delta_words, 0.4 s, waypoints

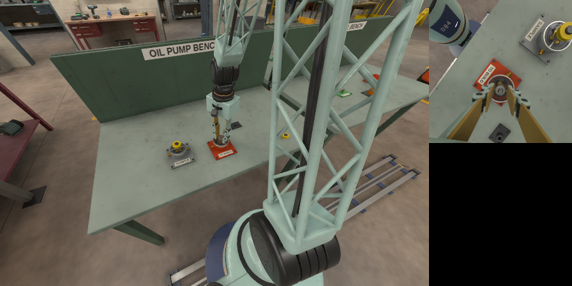R 35 555 528, 0 100 0, -80 0 60, 38. Base. Camera 636, 0 76 66, 100 0 0

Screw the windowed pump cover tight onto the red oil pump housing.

R right 0 ccw 35
